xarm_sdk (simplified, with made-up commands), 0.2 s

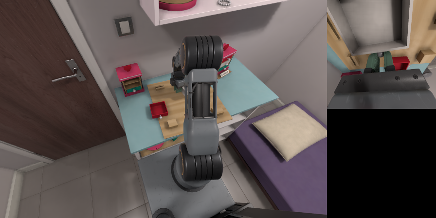R 503 -151 898, -6 -1 -100, -100 -4 6, 14. Base. Camera 6 141 1536, 51 -20 -83, -37 -93 0
arm.set_servo_cartesian([503.2, -150.8, 897.7, 176.8, -0.5, -87.9])
arm.set_gripper_position(125)
base.move(0.0, 0.0, 0.0)

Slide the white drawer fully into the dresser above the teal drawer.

arm.set_servo_cartesian([503.8, -119.9, 904.5, 178.6, -0.5, -70.6])
arm.set_gripper_position(87)
